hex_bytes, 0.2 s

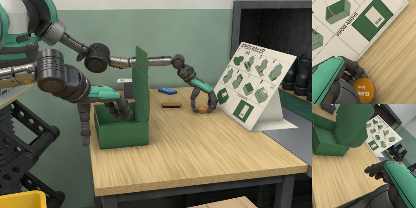R -123 291 782, 14 96 22, 53 -26 81, 96, tips 15 -12 123, 21 106 124, 4 107 125, -13 107 121, -27 101 104. L 194 446 1406, 0 100 1, -100 0 5, 49, tips 16 -14 124, 21 -76 125, 4 -80 125, -13 -75 121, -28 -75 109. Base. Camera 1211, 0 29 96, 100 0 0

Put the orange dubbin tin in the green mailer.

800800800800800800000800800800800800800800800800800800800800800800800800800800800800A617F77F27FA800800800800800800800800800800800800800800800
